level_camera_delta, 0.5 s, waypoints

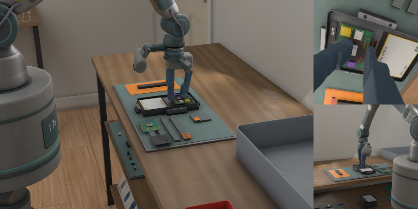R 30 659 1633, -5 100 -1, -97 -6 -25, 25. Base. Camera 706, -1 39 92, 100 4 0

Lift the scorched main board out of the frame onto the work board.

R480494402500500500496 B500500500
